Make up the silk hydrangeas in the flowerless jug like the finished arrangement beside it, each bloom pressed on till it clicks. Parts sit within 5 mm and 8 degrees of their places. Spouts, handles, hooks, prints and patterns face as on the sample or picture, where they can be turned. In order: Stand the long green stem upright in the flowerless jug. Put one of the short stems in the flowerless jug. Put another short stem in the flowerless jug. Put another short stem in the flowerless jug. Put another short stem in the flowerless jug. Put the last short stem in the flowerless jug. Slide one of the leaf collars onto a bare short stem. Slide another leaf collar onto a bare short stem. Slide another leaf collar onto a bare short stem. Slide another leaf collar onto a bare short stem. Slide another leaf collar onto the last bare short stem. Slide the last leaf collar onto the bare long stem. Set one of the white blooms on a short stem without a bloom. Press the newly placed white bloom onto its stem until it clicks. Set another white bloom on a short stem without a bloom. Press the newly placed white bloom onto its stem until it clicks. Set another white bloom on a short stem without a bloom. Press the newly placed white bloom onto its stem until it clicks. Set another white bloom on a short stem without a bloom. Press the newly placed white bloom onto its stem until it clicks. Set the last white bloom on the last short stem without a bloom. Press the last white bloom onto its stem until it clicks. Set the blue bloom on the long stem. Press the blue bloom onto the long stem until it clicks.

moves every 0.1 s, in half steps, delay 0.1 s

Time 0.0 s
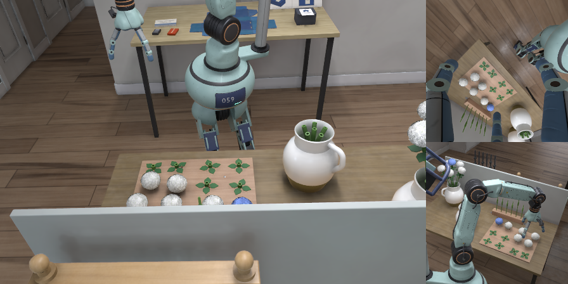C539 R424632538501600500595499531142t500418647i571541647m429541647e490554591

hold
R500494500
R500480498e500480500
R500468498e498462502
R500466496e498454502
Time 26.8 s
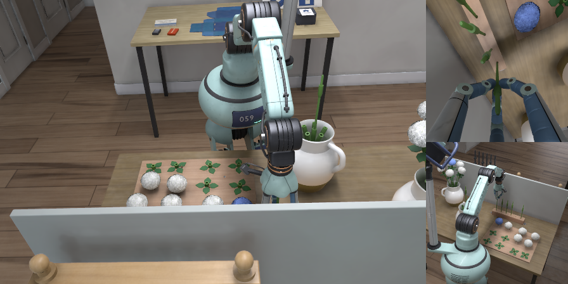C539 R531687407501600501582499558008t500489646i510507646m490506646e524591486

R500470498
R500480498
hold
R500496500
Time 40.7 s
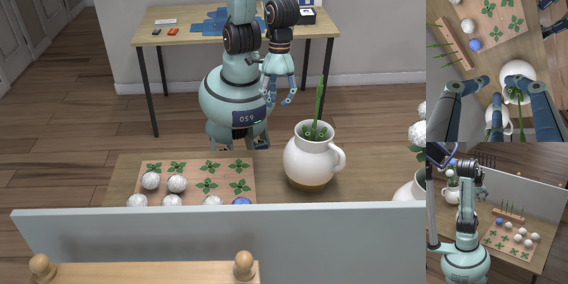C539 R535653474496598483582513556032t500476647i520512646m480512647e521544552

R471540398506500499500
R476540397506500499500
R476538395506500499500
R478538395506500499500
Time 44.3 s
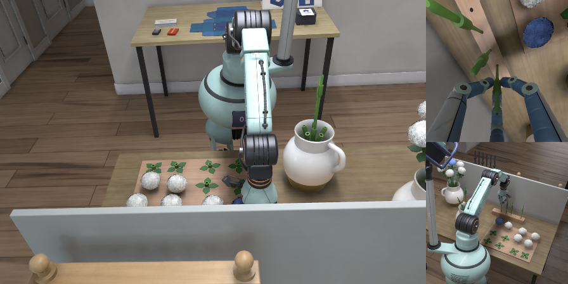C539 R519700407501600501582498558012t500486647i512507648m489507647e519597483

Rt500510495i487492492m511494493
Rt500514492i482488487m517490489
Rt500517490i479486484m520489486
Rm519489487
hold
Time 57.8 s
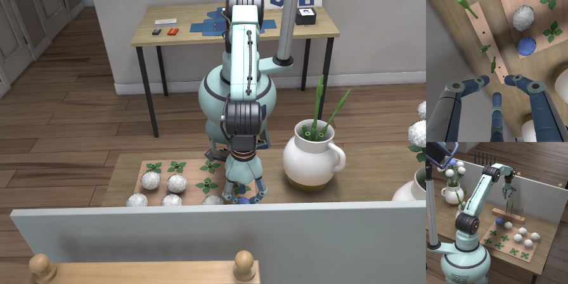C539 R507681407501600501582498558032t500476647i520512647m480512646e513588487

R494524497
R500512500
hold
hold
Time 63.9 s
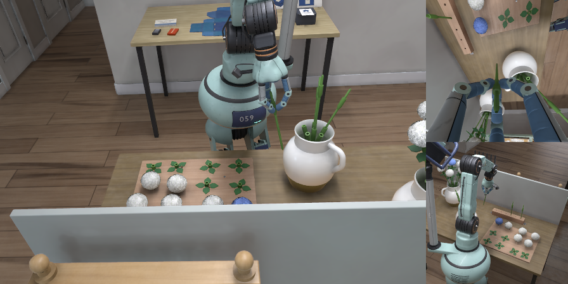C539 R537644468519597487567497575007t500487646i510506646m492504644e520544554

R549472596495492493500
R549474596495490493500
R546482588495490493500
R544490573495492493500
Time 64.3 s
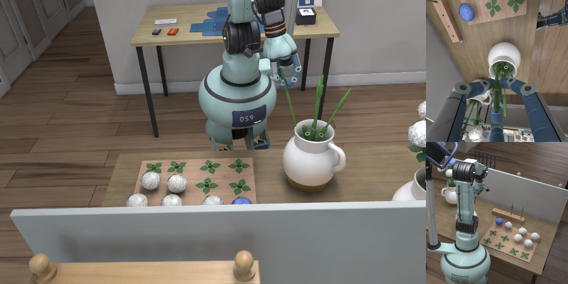C539 R548639489524596483562499579007t500487646i510506646m492504644e516543577

R531506542t500525484i474478476m522486483
R519518514
R510516499t500522486i476479479m519488486
Rt500518490i482482485m513491492
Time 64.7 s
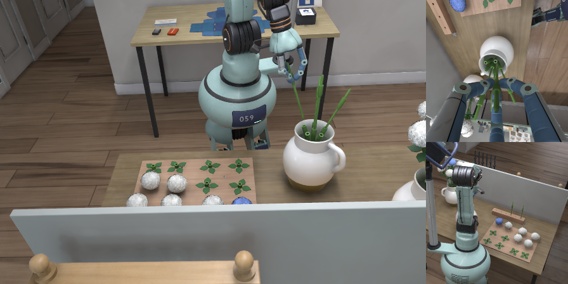C539 R553641494526595482560499580007t500487646i510506646m492504644e513544580

hold
Rm513491491
hold
R498502498
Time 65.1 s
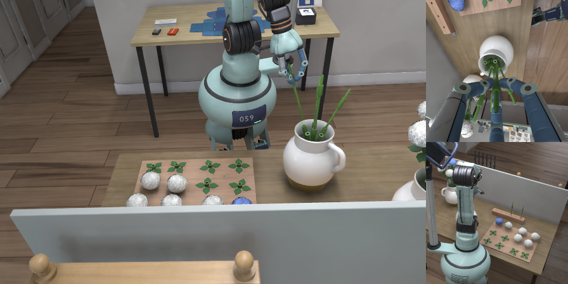C539 R553641494526595482560498580007t500487646i510506646m492504645e513544580

R498504496
R497506494500498498500
R497508494
R497508494
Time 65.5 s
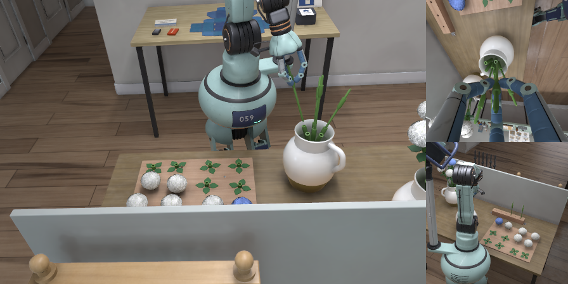C539 R552642493527595483560498580007t500487646i511506646m492504645e514543578

R499508494
R501510494
R502510496
R502510498
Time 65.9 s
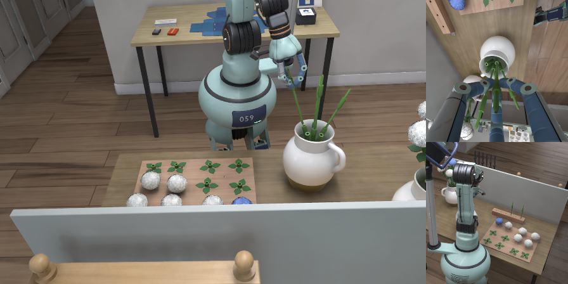C539 R552644492527595483560498580007t500487646i511506646m492504645e515543576

R502510498t500519489
R504510498
R504510498
R502510498
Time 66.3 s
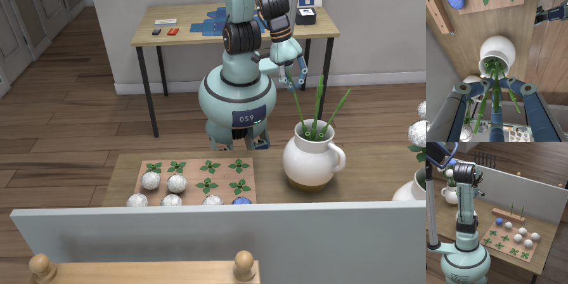C539 R553647492527595483560498580007t500487646i511506646m492504645e515543574

R502510498
R504510498
R504510498m513492492
R502510498
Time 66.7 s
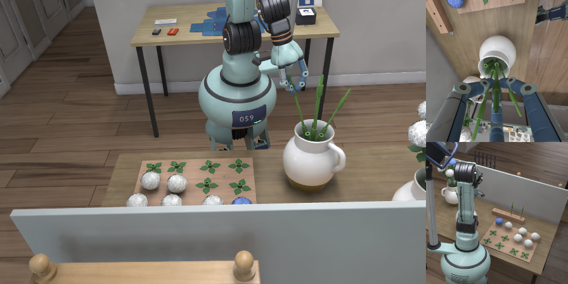C539 R553649491527595483560498580007t500487646i511506646m492504645e516543572

R502510498
R502510498
R502512498
R504510498
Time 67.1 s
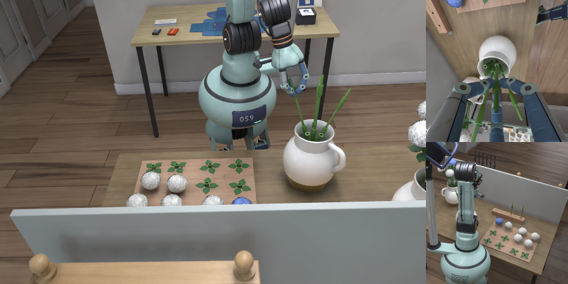C539 R554651491527595483560498580007t500487646i511506646m492504645e516543570

R504510498
R502510498t500520488m512492492
R502510498
R502510498
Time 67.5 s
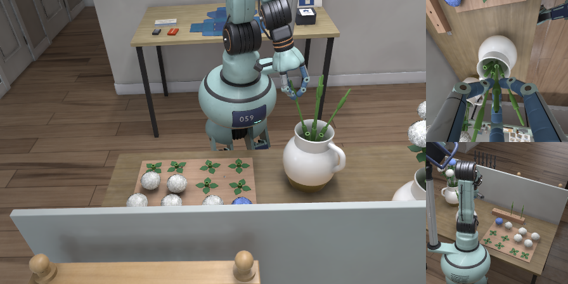C539 R555653491527595483560498580007t500487646i511506646m492504645e517543568

R504510498
R504510498
R502510498
R502510498
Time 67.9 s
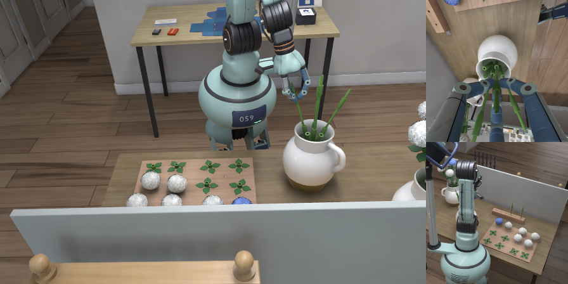C539 R555656490527595483560498580007t500487646i511506646m492504645e517543566

R502510498
R502508498
R502506498
R502506498t499521487i481481483m513491491
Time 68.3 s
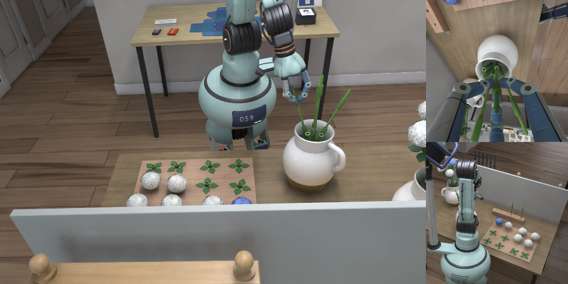C539 R556657490527595483560498580007t500487646i511506646m492504645e518543564

R500500500t499523485i478479480m516489489
Rt499525483i475478477m519488486
hold
Rt499524484m518488487
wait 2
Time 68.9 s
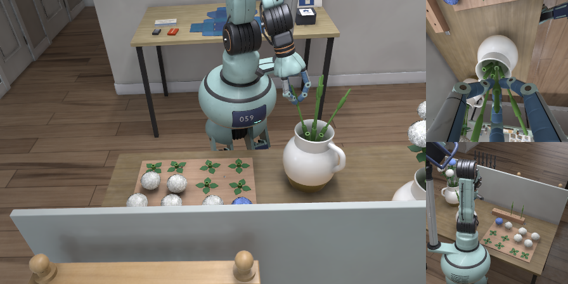C539 R556657490527595483560498580007t500487645i510506646m492504645e518543565

Rt500523485i475480478m517488488
Rt500512494i488489492m509494495
Rt500499500i500500501m500500501
Rt500498500i502501500m498501500
Rt500496500i504502500m496502500
Rt500492500i508505499m490506500
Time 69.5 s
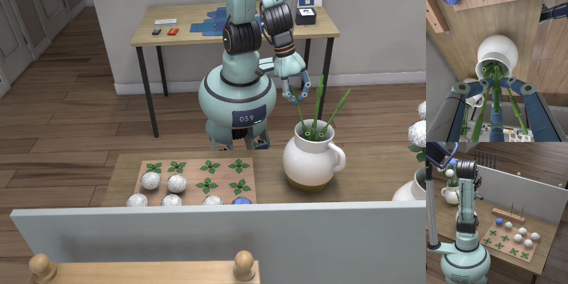C539 R556657490527595483560498580011t500484646i512507647m491505645e518543565

Rt500490500i510505499m489507500
Rt500495500i506504500m492505501
hold
Rt500501501i500500501
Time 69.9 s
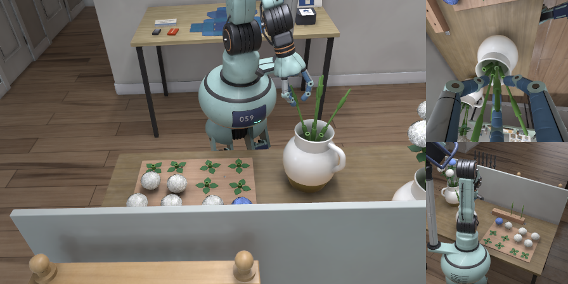C539 R556657490527595483560498580031t500476646i521512646m481511646e518543565

hold
Rm499500501
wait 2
R498494502
R496482504
R491466507
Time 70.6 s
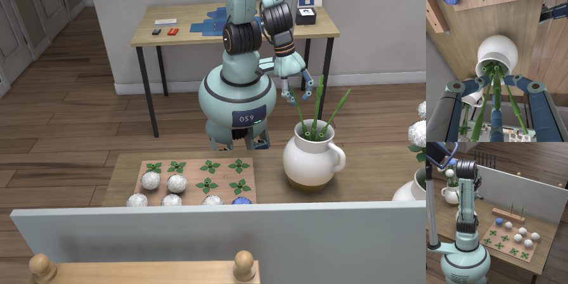C539 R555655490527595483560498580031t500477647i520512647m479512647e517543566

R487452509
R483442508
R479440506
R469456488502500502500
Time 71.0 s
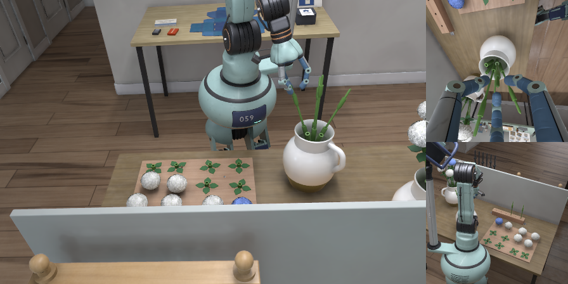C539 R552643492527595483560498580031t500477647i520512647m479511647e515543577

R456480459504500504500
R447506434505500507500
R445528421507500509500
R447538417505500509500
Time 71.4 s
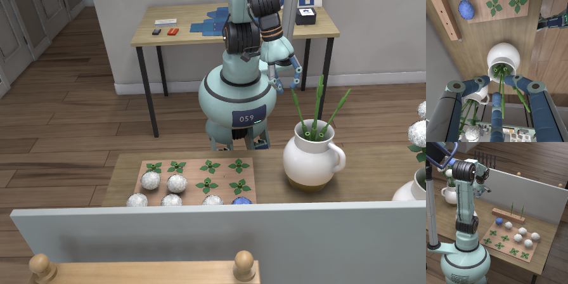C539 R541643480523596486560497580031t500477647i520512647m479511647e519543565

R447542417505500509500
R447540417503500508500
R445540415503502508500
R445542415503500508500
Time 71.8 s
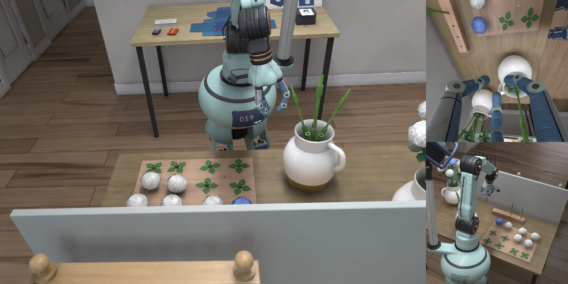C539 R529652462518598490560497580031t500477647i520512647m479511647e520546542

R447542415505500509500t500499500
R445542415505500509500
R445542415503500508500
R447540417503500508500
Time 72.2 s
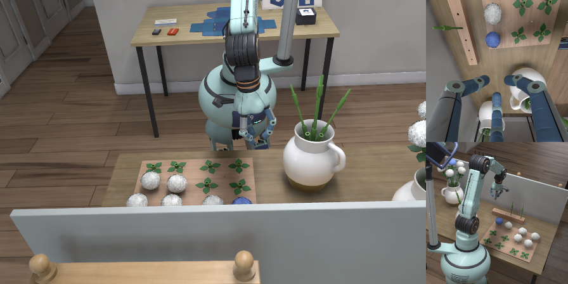C539 R517661443512599495559497580032t500476647i520512647m479511647e517555521

R447540417503502508500
R445542415503500508500
R445542413503500506500
R447540415503500506500
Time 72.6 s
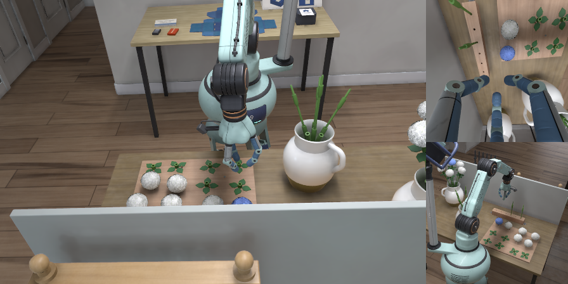C539 R505669425507600498560497580032t500476647i520512647m479511647e512569503

R447542417503500508500
R452544424503500508500
R461550437501500506500
R474548459500500504500
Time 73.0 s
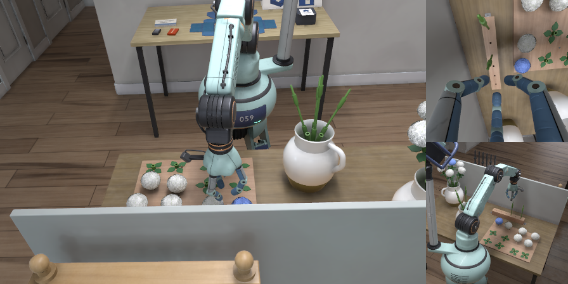C539 R495679409502600502560497580032t500476647i520512647m479511647e507587489

R490538483
R498522496
hold
hold
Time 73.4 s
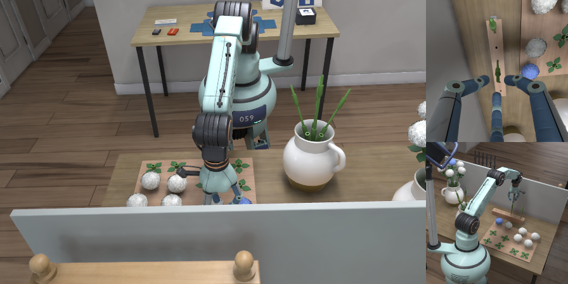C539 R494685407501600501560498580032t500476647i520512647m479511647e506591486

hold
R502500500
R502504500
R502512500t500501500m501500500
R502524502
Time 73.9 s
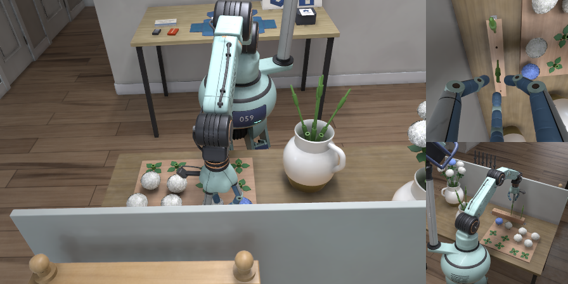C539 R494685407501600501560498580032t500476647i520512647m479511647e507592486

R504534502502500502500t500502499i498499499m502499499
R504540502t500502500i499499500m501500500
R502544502m501499500
R500540502t500505498i494496497m507496497
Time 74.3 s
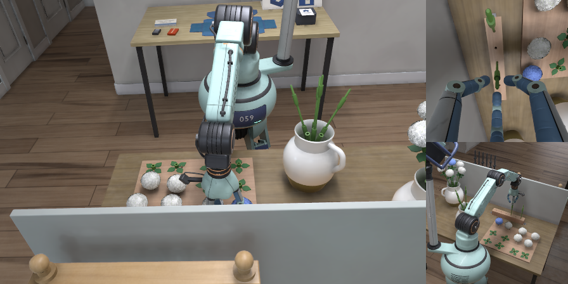C539 R494693407500600502560498580029t500478647i519511646m481511647e507595484

R500538500t500501500i499500500m501499500
R500528500
R500516500t500498501
hold
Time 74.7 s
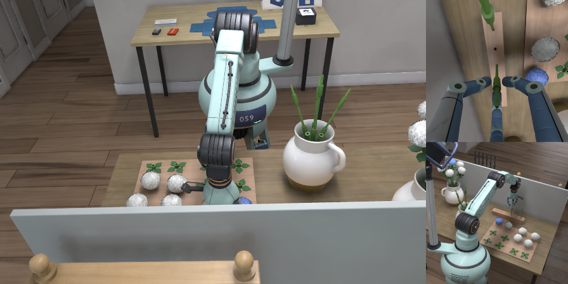C539 R494700407500600502560498580025t500479646i518510646m483510646e507598483

Rm499501500
R500500500t500505500i496498500m504498500
hold
Rt500505500i496497500
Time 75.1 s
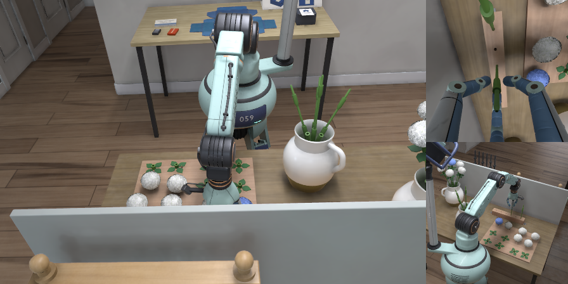C539 R494700408500600502560498580023t500481647i517510647m483510647e507598483

Rt500505500i496497500m504498500
Rt500505500i496497500m504498500
Rt500503500i498499500m504498500
Rt500501499m501499499
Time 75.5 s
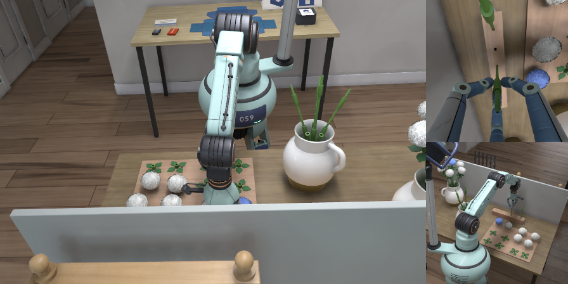C539 R494700408500600502560498580013t500486647i513508647m488507647e507598483

Rt500510495i487491492m511494493
Rt500519489i476485483m521488484
Rt500525484i470481475m527485478
Rt500522487i474482480m521488484
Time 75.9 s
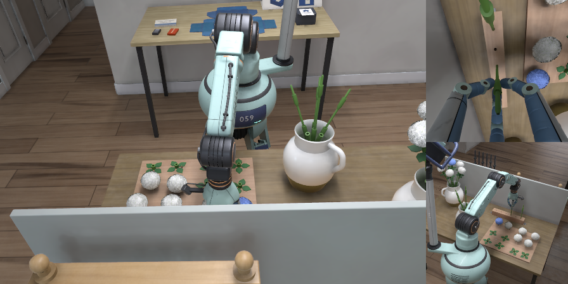C539 R494700408500600502560498580007t500488646i511509646m493504644e507598483

Rt500516491i481484486m515492490
hold
hold
hold
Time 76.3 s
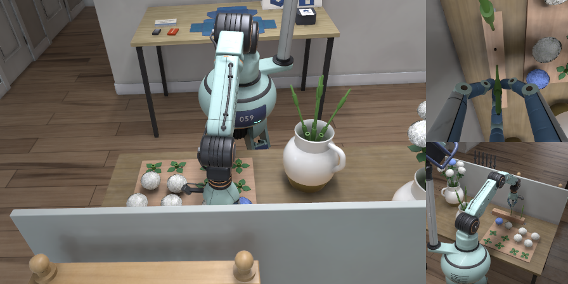C539 R494700408500600502560498580007t500488646i510509646m493504644e507598483

R500494500
R500486500
R498472500i481483485
R498460500
